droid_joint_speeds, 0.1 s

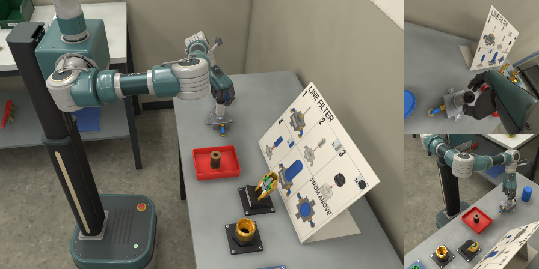R joints 98 4 -105 97 -111 99 -49, 505 90 119, 0 0 -100, 79 -62 0, 40, tips 15 20 125, 24 74 126, 6 74 125, -10 40 66, -22 39 60. Torso joints 730. Base. Camera 425 -958 968, 1 71 -70, 100 0 1

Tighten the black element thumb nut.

[0.13, 0.63, -0.15, 0.63, -0.62, -1.28, -1.67, 0.59, 0.000, 0.000, 0.000, 0.000, 0.000, 0.000, 0.000, 0.000, 0.000, 0.000, 0.000, 0.000, 0.000, 0.000, 0.000, 0.000, 0.000, 0.000, 0.00]
